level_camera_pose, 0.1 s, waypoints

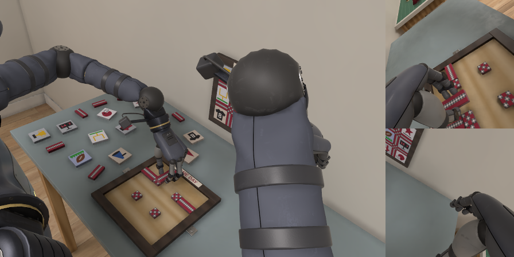R 153 343 335, 0 100 0, 78 0 62, 96, tips 15 -12 123, 21 106 124, 4 106 125, -13 107 122, -28 104 102. L -34 661 609, -8 99 -7, -72 -1 69, 20, tips 15 -28 124, 24 -63 125, 6 -64 125, -9 -41 59, -21 -40 54. Camera 721, 4 62 78, 100 -7 0
R538586334500600500578500562096t500500500i500500500m500500500r500500500l500500500 L492665402492599493428499569020t500500500i500500500m500500500r500500500l500500500

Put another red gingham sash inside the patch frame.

L493669387493599493428500569006t501494499i499504499m500502499r500500501l500501501
